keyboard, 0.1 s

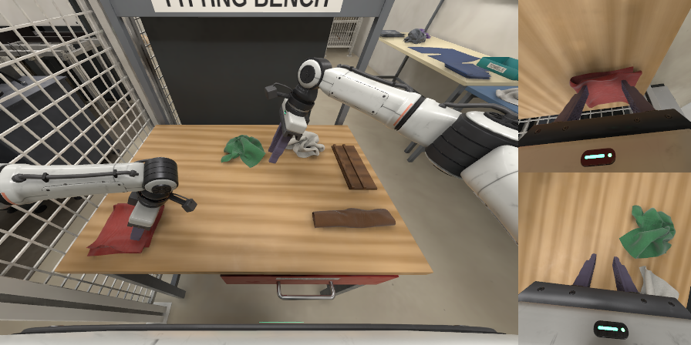R 46 392 426, -31 95 0, 0 0 100, 40. L -348 486 231, -56 83 0, 0 0 -100, 80. Base. Head 0 49. Camera 1372, 0 75 66, 100 0 0

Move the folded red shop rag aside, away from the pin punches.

R> a2 f2 w1 k1 e3 L> d10 r6 w11 l3 x10
